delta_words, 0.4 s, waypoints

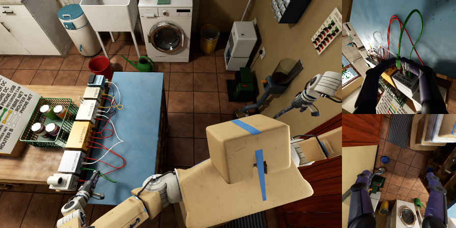R 577 811 435, 0 100 0, -97 0 -24, 126, tips 0 -74 146, 0 74 147. L -420 968 164, 0 70 71, -30 68 -67, 6, tips 0 10 145, 0 -13 146. Base. Camera 1077, -3 88 48, 100 3 0

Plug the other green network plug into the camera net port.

R near 1 tipaway 0 L left 54 down 28 near 55 tipaway 24 ccw 21 tipright 9 close 6t500477487i500536478 B500500500
